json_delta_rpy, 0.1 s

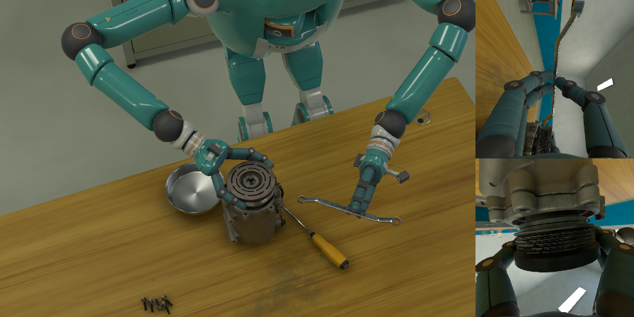R 602 -248 189, 68 64 -36, -68 73 2, 97, tips 0 -56 145, 12 57 147, -12 59 147. L 736 -51 205, 76 -64 -5, 5 -2 100, 1, tips 0 9 145, 12 -9 146, -12 -9 146. Camera 1522 -479 1729, -54 12 -83, 28 96 -4

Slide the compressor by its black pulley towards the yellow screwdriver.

{"right": {"position": {"x": 0.2, "y": -0.2, "z": -2.2}, "rotation": {"roll": -0.4, "pitch": 0.3, "yaw": -1.1}, "grip": 0.65}, "left": {"grip": 0.00}}
